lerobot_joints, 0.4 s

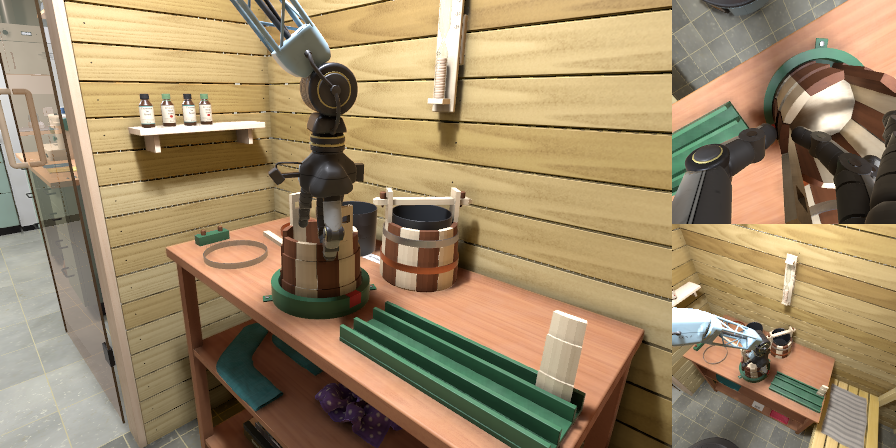R joints 40 39 -15 104 19 39 -87, 492 -505 921, 5 2 -100, 94 35 6, 16, tips 0 -21 176, 30 114 165, 0 19 178, -30 110 169. Torso joints 525. Camera -203 -622 1191, 94 14 -31, 14 -99 0
{"j1.pos": 39.7, "j2.pos": 38.6, "j3.pos": -14.6, "j4.pos": 104.1, "j5.pos": 19.4, "j6.pos": 38.8, "j7.pos": -86.7, "grip.pos": 11, "thumb_x.pos": 0.0, "thumb_y.pos": -20.9, "thumb_z.pos": 175.5, "index_x.pos": 30.3, "index_y.pos": 114.1, "index_z.pos": 165.5, "middle_x.pos": 0.0, "middle_y.pos": 18.8, "middle_z.pos": 177.7, "ring_x.pos": -30.3, "ring_y.pos": 109.7, "ring_z.pos": 169.1, "t1.pos": 525.2}

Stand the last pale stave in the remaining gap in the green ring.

{"j1.pos": 38.5, "j2.pos": 33.1, "j3.pos": -16.2, "j4.pos": 102.7, "j5.pos": 16.7, "j6.pos": 45.6, "j7.pos": -84.2, "grip.pos": 11, "thumb_x.pos": 0.0, "thumb_y.pos": -21.2, "thumb_z.pos": 175.4, "index_x.pos": 30.3, "index_y.pos": 123.8, "index_z.pos": 158.1, "middle_x.pos": 0.0, "middle_y.pos": 19.2, "middle_z.pos": 177.7, "ring_x.pos": -30.3, "ring_y.pos": 120.1, "ring_z.pos": 161.2, "t1.pos": 525.2}
